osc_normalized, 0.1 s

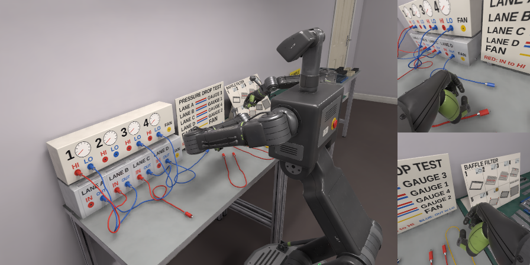R 491 -305 188, 35 47 -81, 71 -69 -9, 4, tips 17 33 107, 18 61 108, 6 43 74, -10 40 66, -22 39 59. L 440 14 88, 36 -29 -89, -61 -79 1, 1, tips 18 -35 106, 19 -59 107, 6 -43 73, -10 -40 65, -22 -39 59. Base. Camera -333 972 738, 62 -66 -42, -74 -66 -6

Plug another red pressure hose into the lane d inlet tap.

[0.000, 0.000, 0.000, 0.000, 0.000, 0.000, 0.91, 0.000, 0.000, 0.000, 0.000, 0.000, 0.000, 0.000, 0.000, 0.000, 0.000, 0.000, 0.000, 0.000, 0.000, 0.000, -0.024, -0.085, -0.099, 0.001, -0.004, -0.036, 0.91, 0.000, 0.000, 0.000, 0.000, 0.000, 0.000, 0.000, 0.000, 0.000, 0.000, 0.000, 0.000, 0.000, 0.000, 0.000, 0.000, 0.000, 0.000]
